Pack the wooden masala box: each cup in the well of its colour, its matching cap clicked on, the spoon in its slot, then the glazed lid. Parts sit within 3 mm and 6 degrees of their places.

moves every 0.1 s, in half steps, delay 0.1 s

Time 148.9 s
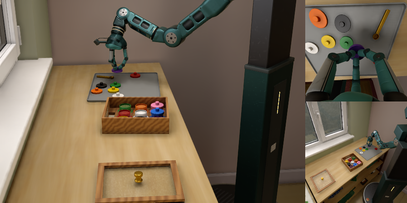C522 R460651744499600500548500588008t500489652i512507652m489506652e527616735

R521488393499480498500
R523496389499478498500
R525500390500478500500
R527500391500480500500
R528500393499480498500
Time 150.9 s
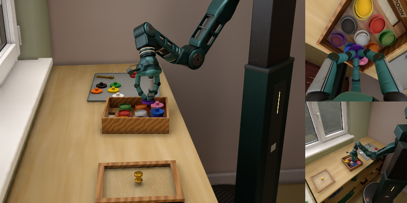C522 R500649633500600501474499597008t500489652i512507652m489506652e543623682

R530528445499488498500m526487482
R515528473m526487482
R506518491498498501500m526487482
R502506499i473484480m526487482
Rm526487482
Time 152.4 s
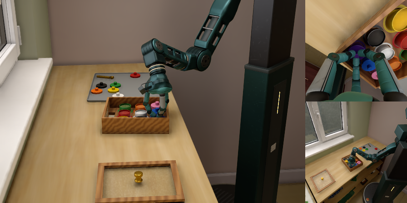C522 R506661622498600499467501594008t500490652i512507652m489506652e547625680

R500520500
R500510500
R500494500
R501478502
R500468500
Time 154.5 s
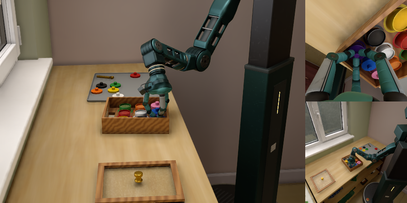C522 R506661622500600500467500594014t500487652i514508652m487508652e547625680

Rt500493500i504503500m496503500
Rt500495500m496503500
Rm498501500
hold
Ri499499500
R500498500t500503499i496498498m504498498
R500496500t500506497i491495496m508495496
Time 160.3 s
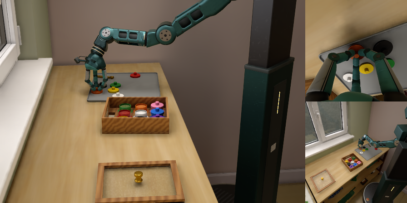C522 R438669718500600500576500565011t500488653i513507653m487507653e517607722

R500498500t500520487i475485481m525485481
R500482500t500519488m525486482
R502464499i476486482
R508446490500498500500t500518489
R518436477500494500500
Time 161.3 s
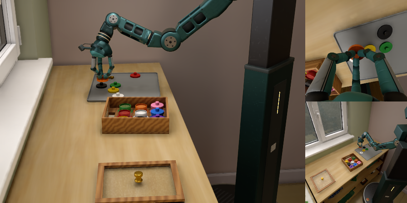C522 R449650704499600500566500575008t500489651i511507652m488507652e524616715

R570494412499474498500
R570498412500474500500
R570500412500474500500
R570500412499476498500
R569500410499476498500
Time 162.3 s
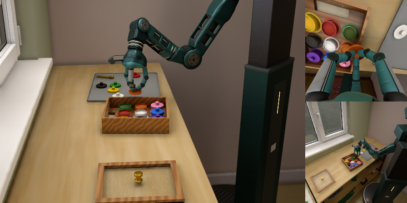C522 R487650659500600500526500597008t500489651i511507652m488507652e543629696

R515534482
R502524496
hold
R498500501
hold
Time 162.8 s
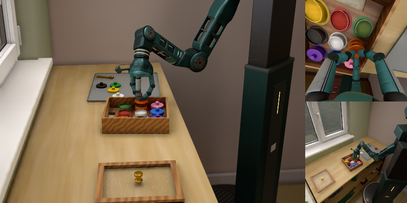C522 R490655654500600500523500597008t500489651i511507651m488507652e546630696

R500502500
R499512498499500498500
R499524498
R499528498
R500526500
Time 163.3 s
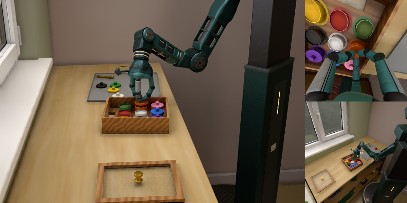C522 R490659654501600500523500597008t500489651i511507651m488507652e547631696

R500526500
R500526500
R501528502
R500524500
R500518500
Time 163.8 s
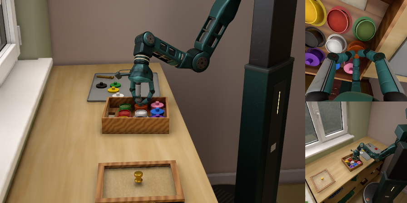C522 R490661654499600499523501597008t500489651i511507651m488507651e548631697

R500506500
R500490500
R500476500
R500468500
R501472502
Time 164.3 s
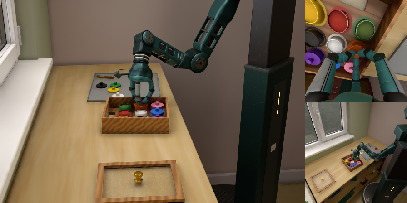C522 R489658654500600500523500597008t500489651i511507651m488507651e546630696

R501482502
hold
hold
hold
hold
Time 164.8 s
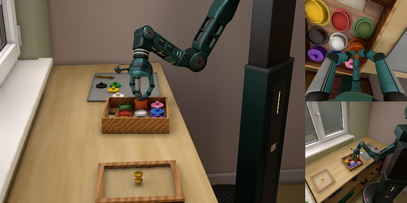C522 R490655654500600500523500597008t500489651i511507651m488507651e546630696

R500510500499500498500
R500522500
R500528500500500497500
R500524500t500514492i481489488m519489488
R500514500t500505498i493496497m507496497
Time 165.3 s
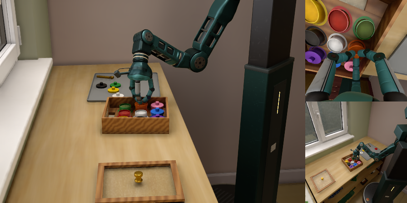C522 R490660654502600500523500597008t500489651i511507651m488507651e547631696

Rt500499500i501500500m499500500
Rt500499500
Rt500499499i501501499m499501499
Rt500498499i502501499m499501499
Rt500498500m498501500
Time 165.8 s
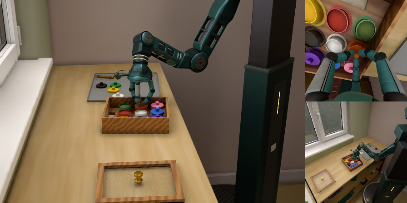C522 R490661654502600500523500597014t500486651i514508651m486508651e547631697

Rt500498500m498501500
hold
R500498500t500498500i500500501
R500496500t500497501i501501501m500500501
R500496500t500497501m499500501
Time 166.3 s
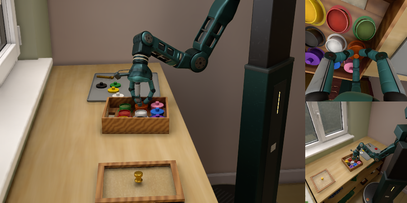C522 R490660654502600500523500597018t500483651i515509652m484509652e547631696

R500496500i501501501
hold
R498496501
R498482504t500499500
R494468512500504500500t500497500i502501500m498501500
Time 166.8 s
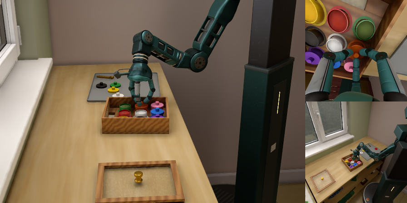C522 R489659654502600500523500597021t500481652i516509653m484509652e546630696

R480460538500512500500
R465462566500520500500i502501500m498501500
R456472587501526502500
R448484597501528502500
R448494600501530502500
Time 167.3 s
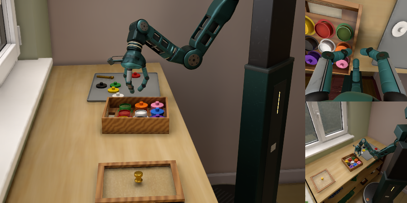C522 R480650672501600499540500592026t500479652i518511653m482511652e540628702

R448500600501530502500
R448508597501530502500
R449518594501528502500
R456536584501526502500
R465550568501522502500
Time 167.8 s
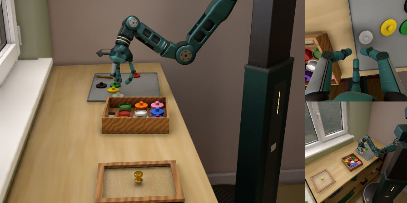C522 R466654697500600499563500578026t500479652i518511653m482511652e536626713

R480552541
R491542516503504500500
R500524503
R502508499
hold
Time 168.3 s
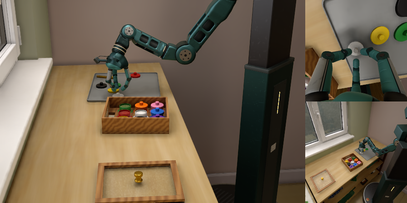C522 R464663702500600501567499574026t500479652i519511653m482511652e538627715

hold
R499512498
R499524498
R499530498
R499526498
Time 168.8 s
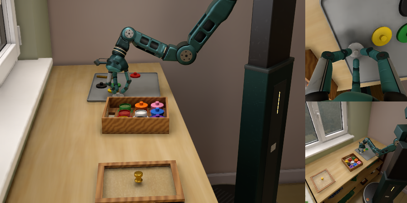C522 R463667702500600501567500574026t500479652i519511653m482511652e538628715

R500516500
hold
hold
Rt500502500i498499500m502499500
Rt500504500i496498500m504498500
hold
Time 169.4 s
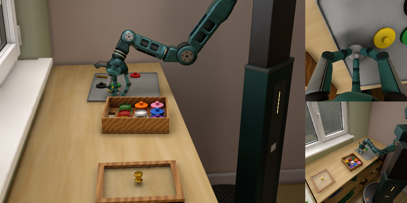C522 R463669702500600501567500574023t500480652i517510653m483510652e539628714

Rt500504500i496497500m504498500
Rt500504500i496498500m504498500
Rt500504500i496498500m504498500
Rt500504500i496497500m504498500
Rt500499500i496497500m502499500
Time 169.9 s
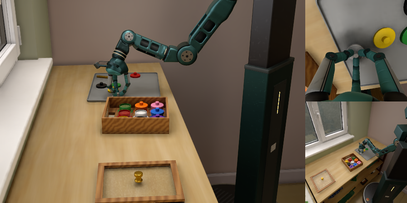C522 R463669702500600501567500574012t500485653i512507653m488507653e539628714

Rt500504498i494497497m506497497
Rt500513493i485491490m515491490
Rt500520489i477487483m524486483
Rt500521488i476486481m525485481
R500498500i476486482
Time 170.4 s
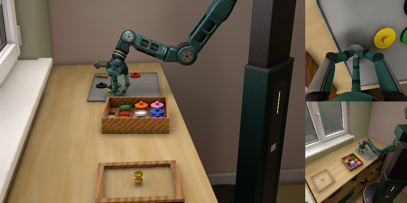C522 R463669702500600501567500574008t500487652i510506652m489506652e539628714

R500484500m524486482
R500466497
R504446488498498501500
R510436476500494500500
R516436457500488500500
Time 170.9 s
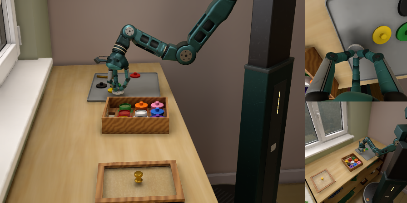C522 R464659699500600500566500576008t500487652i510506652m489506652e537627714

R525444438500484500500
R533458421499480498500
R538470408499476498500
R541482401500474500500
R542490400500474500500
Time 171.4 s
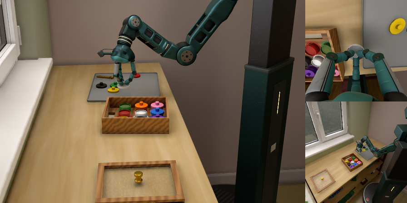C522 R473649678499600500550500587008t500487652i510506652m489506652e537626705

R542498400499474498500
R540502399499474498500
R540504399500474500500
R541506401500474500500
R540514407499476498500
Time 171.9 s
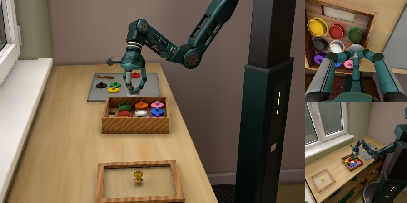C522 R484649652500600501528499596008t500487652i510506652m489506652e540626693

R533520418499480498500
R523526442498486501500m524485482
R513528469498492501500m524485482
R506518491m524485482
R502506499m524485482
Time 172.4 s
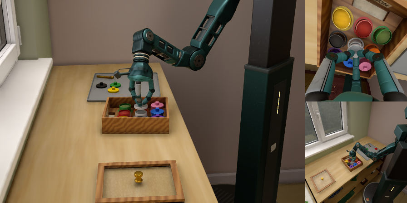C522 R490655638500600500517500599008t500487652i510506652m489506652e543626688

Rm524485482
Rm524485482
R498502501m523485482
R498512501m523485482
R498524501497500500500i477486483m523484483
R500528503m523484483
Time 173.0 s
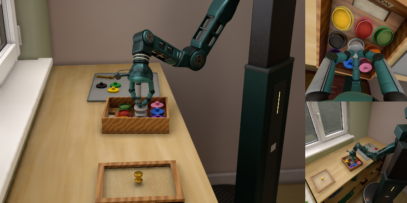C522 R490657638500600500517500599008t500487652i510506652m489506651e544627688

R501528502m523484483
R500528500m523484483
R500526500i477486483m523484483
R500528500i477486483m523484483
R500526500
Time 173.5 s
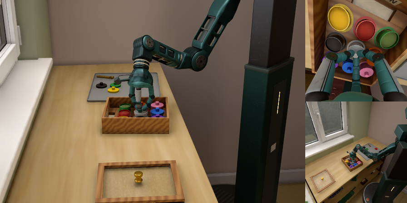C522 R490661639499600498517502599008t500487651i510506651m489506651e545627689

R500518500
R500508500
R500492500
R500478500
R500468500
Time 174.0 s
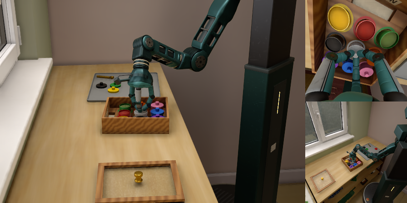C522 R490660639500600499517501599008t500487651i510506651m489506651e544627689

R501472502
R501484502
hold
hold
hold
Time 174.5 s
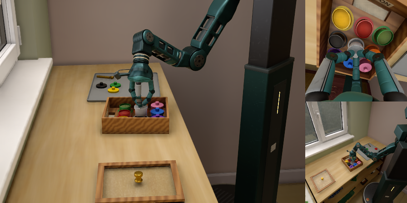C522 R490656639500600499517501599008t500487651i510506651m489506651e543626688

R500498500
R500500500
R500510500
R500520500
R501526502
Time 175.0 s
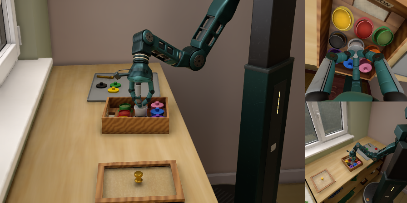C522 R490657639500600499517501599008t500487651i510506651m489506651e544627689

R501524502t500515492i481489487m519489487
R500514500t500505498i493496497m507496497
Rt500499500i501500500m499500500
Rt500499500
Rt500499499i501501499m499501499
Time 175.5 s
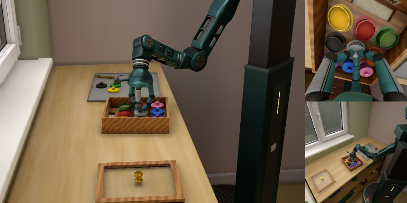C522 R490661639500600499517501599012t500485652i511506652m488507652e545627689

Rt500498499i502501499m499501499
Rt500497500i502501500m498501500
Rt500498500i502501500m498501500
Rt500501500
R501498502t500500501i503502500m498501500
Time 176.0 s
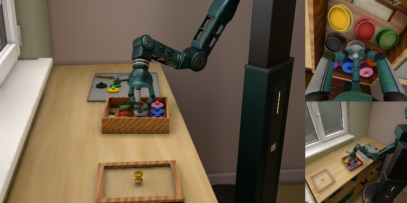C522 R490661639500600499517501599017t500482652i514508652m485508652e545627689

R500496500t500499501i503502501m498501501
R500496500
R500496500
Rt500499500
R500496500
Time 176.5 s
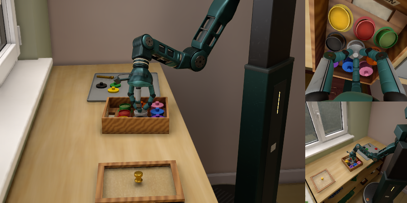C522 R490660639500600499517501599021t500481653i517510652m484509652e545627689

R498482501
R497468507t500498500i502501500m498501500
R486460532500508500500
R472462561500514500500t500498500
R460472582500520500500
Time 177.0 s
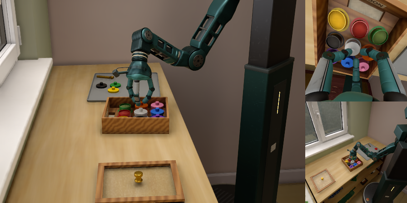C522 R487652645500600499522501598025t500479652i518510652m482510652e542626691

R456484594502522499500
R454492598502524499500
R454496598500524500500
R454500598501524502500
R454500598503524500500
